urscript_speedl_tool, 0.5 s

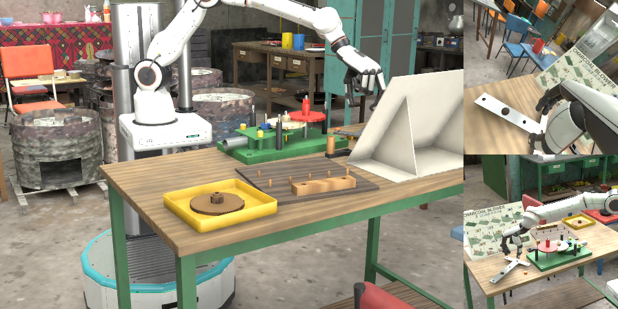R 434 352 1707, -1 100 -1, 81 0 -58, 56, tips 21 28 177, 34 105 178, 9 105 178, -14 57 94, -30 56 85. Base. Camera 440, 0 29 96, 100 1 0

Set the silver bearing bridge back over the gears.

speedl(in_tool([0.028, 0.022, 0.054, 0.02, 0.00, -0.11]), a=5)
rq_move(150)
set_thumb([0.000, 0.000, 0.000])
set_index([0.000, 0.000, 0.000])
set_middle([0.000, 0.000, 0.000])
set_ring([0.000, 0.000, 0.000])
set_little([0.000, 0.000, 0.000])
set_base([0.000, 0.000, 0.000])
